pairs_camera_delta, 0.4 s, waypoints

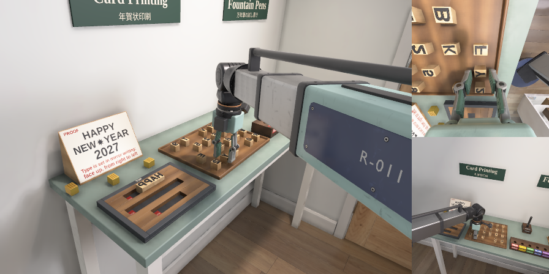R 54 50 806, -5 89 44, 83 29 -48, 36. Base. Camera 434, 5 -89 -44

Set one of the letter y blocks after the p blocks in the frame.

position x=+0 y=+0 z=+0 rotation rx=-0.2 ry=+0.2 rz=-0.4 grip=-36 | base forward=+0 left=+0 turn_left=+0.0
